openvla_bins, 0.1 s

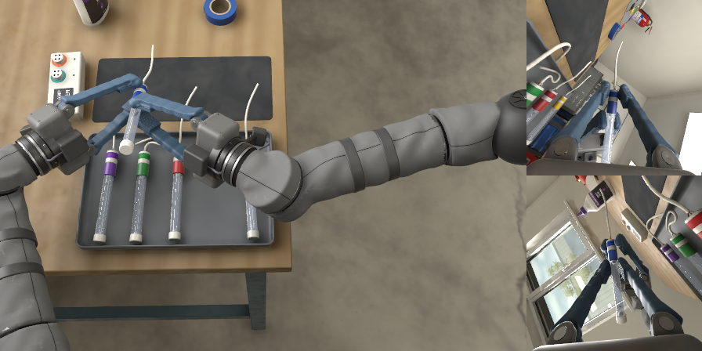R -183 -98 875, -82 -46 34, -15 75 65, 13. L -202 -133 915, 73 -57 38, -22 -73 -65, 17. Camera 903, 0 -40 -92

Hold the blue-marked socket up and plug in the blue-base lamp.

128 128 128 128 128 128 0 128 128 128 128 128 128 75
